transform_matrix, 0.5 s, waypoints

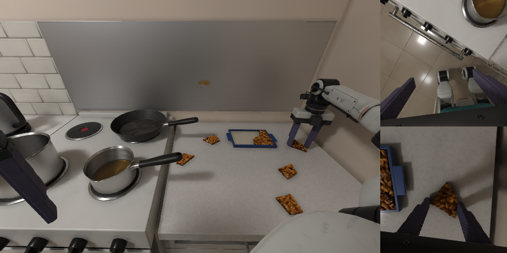R 250 -775 20, 0 0 -100, -78 -63 0, 60. L 361 95 228, 0 0 -100, 0 -100 0, 128. Base. Head -39 32. Camera 140 -57 445, 66 -54 -53, -63 -78 0
right matrix: 0.629 -0.777 0.001 0.250 -0.777 -0.629 0.001 -0.775 0.000 -0.001 -1.000 0.020; gripper: 0.060
left matrix: 1.000 0.001 0.001 0.361 0.001 -1.000 -0.001 0.095 0.001 0.001 -1.000 0.228; gripper: 0.128
base: 0.000 0.000 0.000
head: -0.682 0.553

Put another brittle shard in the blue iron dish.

right matrix: 0.587 -0.809 0.001 0.261 -0.809 -0.587 0.001 -0.771 0.000 -0.002 -1.000 0.045; gripper: 0.056
